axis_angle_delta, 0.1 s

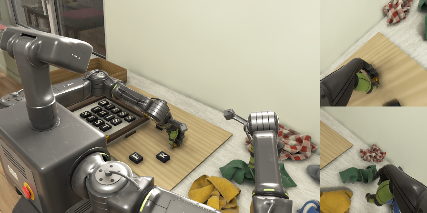R 481 -385 157, 0 0 -100, 100 -2 0, 29, tips 15 16 124, 15 77 126, 6 43 74, -10 40 66, -22 39 59. L 495 -59 25, -1 1 -100, -100 0 1, 12, tips 15 -33 125, 24 -60 126, 6 -60 125, -10 -40 66, -22 -39 59. Base. Camera -211 -552 724, 66 54 -52, 66 -75 5

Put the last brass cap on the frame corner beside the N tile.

right position: 0.0 0.0 0.0; gripper: 3.0; thumb: 0.0 0.0 0.0; index: 0.0 -0.1 0.0; middle: 0.0 0.0 0.0; ring: 0.0 0.0 0.0; little: 0.0 0.0 0.0
left position: 0.0 0.1 0.3; gripper: 0.0; thumb: 0.1 -0.3 -0.2; index: -0.1 0.2 -0.1; middle: 0.0 0.3 0.0; little: 0.0 0.0 -0.1
base: 0.0 0.0 0.0
